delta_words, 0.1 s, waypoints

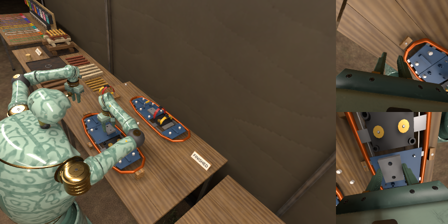R -248 916 933, 1 100 0, -72 0 -70, 51. L -502 877 1127, -1 100 0, 93 1 -36, 29. Base. Camera 1829, 8 62 78, 99 -12 0

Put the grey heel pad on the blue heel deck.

R left 23 down 20 away 6 cw 2 close 10 L right 0 tipright 1 B500500500
